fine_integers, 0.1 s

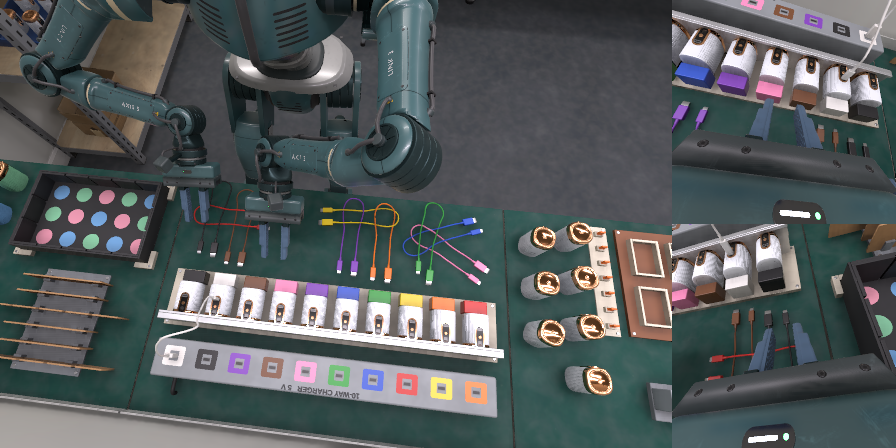R 354 -160 59, 76 5 -64, 6 -100 -1, 26. L 426 36 88, 79 1 -62, 1 -100 -1, 30. Base. Camera 616 192 825, -34 -4 -94, -11 99 -1
35408,-15976,5926,-28220,-761,-13110,2578,42639,3551,8818,-28175,-47,-13672,2975,0,0,0

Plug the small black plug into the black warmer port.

36523,-15923,5121,-28238,-572,-13192,2578,42636,3535,8818,-28188,-74,-13669,2975,-8,6,-1
